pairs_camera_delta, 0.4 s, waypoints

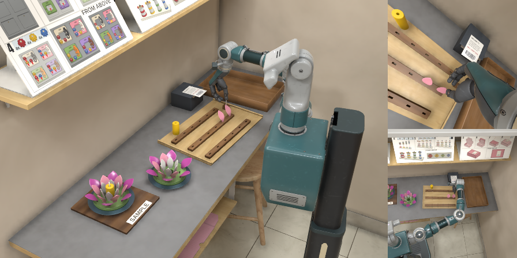R 130 -139 2047, 36 89 28, -75 10 66, 16, tips 14 32 125, 24 62 126, 6 62 126, -10 40 66, -21 39 60. Base. Camera 1125, 0 -83 -56

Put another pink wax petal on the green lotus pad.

position x=+16 y=+40 z=+13 rotation rx=+0.5 ry=+0.1 rz=+0.0 thumb thumb_x=+0 thumb_y=+0 thumb_z=+0 index index_x=+0 index_y=+0 index_z=+0 middle middle_x=+0 middle_y=+0 middle_z=+0 ring ring_x=+0 ring_y=+0 ring_z=+0 little little_x=+0 little_y=+0 little_z=+0 | base forward=+0 left=+0 turn_left=+0.0
